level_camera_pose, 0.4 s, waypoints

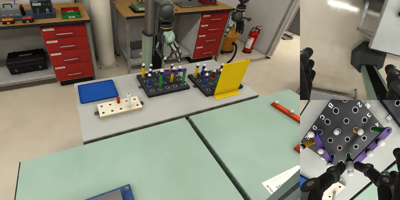R 105 484 933, 7 100 -3, 92 -7 -37, 14, tips 0 -17 145, 23 83 143, 0 15 147, -23 82 143. L 621 488 1345, 0 100 0, -85 0 -52, 126, tips 0 76 145, 23 -74 147, 0 -74 147, -23 -74 147. Base. Camera 1540, 3 65 76, 100 -4 0
R526621483507600497592493463014t500500500i500500500m500500500r500500500 L655622586500600500415500448126t500500500i500500500m500500500r500500500 B500500500

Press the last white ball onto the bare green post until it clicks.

R549619484507600496585492448000t500506498m500491497 B500499501
